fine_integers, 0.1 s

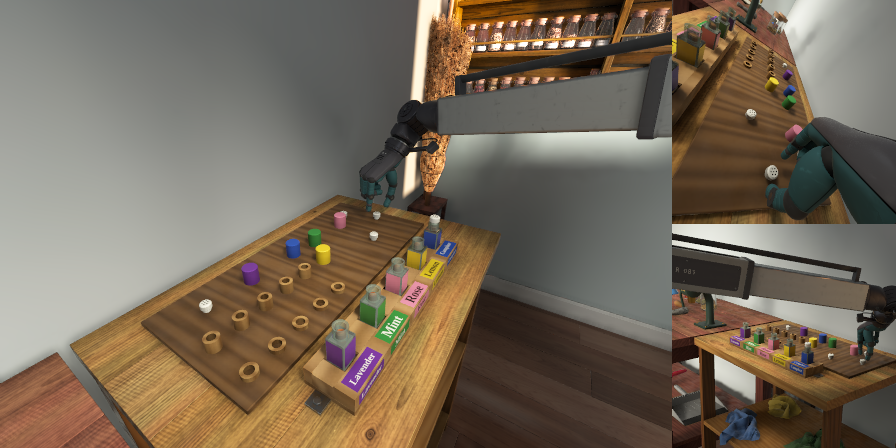R 790 -242 49, 0 1 -100, 51 86 1, 21, tips 15 20 122, 15 75 123, 6 36 87, -8 31 78, -18 32 70. Camera 498 428 367, 47 -75 -46, -85 -52 -2
78989,-24191,4856,8289,30296,108,2064,1494,1992,12169,1499,7473,12328,649,3640,8655,-835,3116,7817,-1828,3207,7039

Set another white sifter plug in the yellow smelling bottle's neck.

79054,-24199,4358,8283,30296,106,1680,1494,2192,12169,1499,6573,12228,648,3647,8671,-836,3108,7780,-1799,3254,6993
